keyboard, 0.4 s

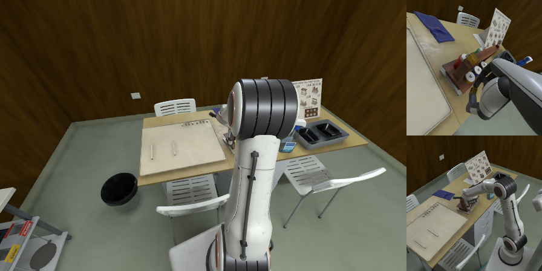R 191 674 648, 0 100 -6, 74 4 67, 9, tips 25 44 155, 25 86 157, 9 64 90, -14 60 80, -31 60 72. Base. Head -24 43. Camera 794, 0 69 73, 100 0 0

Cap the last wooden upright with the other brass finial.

> d58 r54 w18 k1 q16 l2 x9
